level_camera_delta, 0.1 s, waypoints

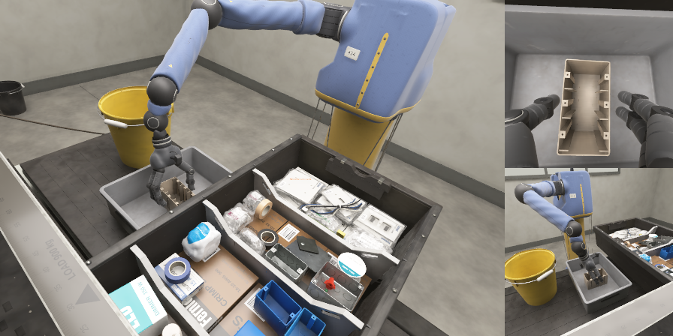R -194 742 751, 24 93 -28, -71 -2 -70, 100, tips 0 -63 177, 15 60 178, -15 60 178. Camera 769, 7 62 78, 99 -10 0

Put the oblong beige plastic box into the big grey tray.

R500470500500500500501t500500500i500500500m500501500
